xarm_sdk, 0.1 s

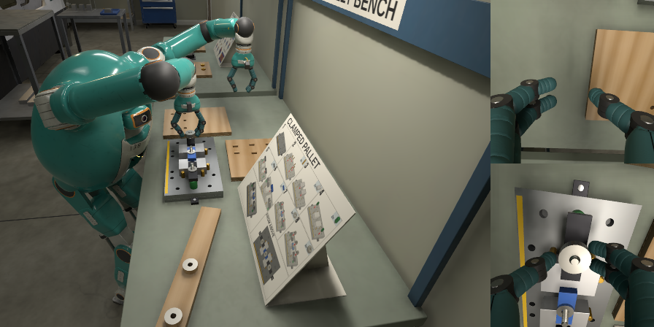R 303 68 91, 0 1 -100, 80 59 0, 36, tips 0 -27 145, 12 26 147, -12 27 147. L 418 345 176, -1 0 -100, -90 -44 1, 36, tips 0 28 146, 12 -26 146, -12 -26 147. Base. Camera 769 -869 663, -21 80 -56, 96 28 3
right.set_servo_cartesian([303.1, 68.3, 91.0, 179.9, -0.4, 126.5])
right.set_gripper_position(244)
right.move_thumb(0.0, -26.7, 145.3)
right.move_index(11.5, 26.1, 146.7)
right.move_middle(-11.5, 26.9, 146.7)
left.set_servo_cartesian([418.0, 344.8, 175.8, 179.5, 0.2, -63.6])
left.set_gripper_position(243)
left.move_thumb(0.0, 27.6, 146.1)
left.move_index(11.5, -25.7, 146.3)
left.move_middle(-11.5, -25.6, 146.9)
base.move(0.0, 0.0, 0.0)

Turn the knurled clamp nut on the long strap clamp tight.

right.set_servo_cartesian([304.4, 67.3, 90.8, 179.8, -0.2, 155.5])
right.set_gripper_position(251)
right.move_thumb(0.0, -27.5, 145.3)
right.move_index(11.5, 26.6, 146.7)
right.move_middle(-11.5, 26.8, 146.7)
left.set_servo_cartesian([418.1, 344.9, 175.9, 179.5, 0.2, -63.6])
left.set_gripper_position(248)
left.move_thumb(0.0, 27.7, 146.0)
left.move_index(11.5, -25.8, 146.3)
left.move_middle(-11.5, -25.7, 146.9)
base.move(0.0, -0.1, 0.0)
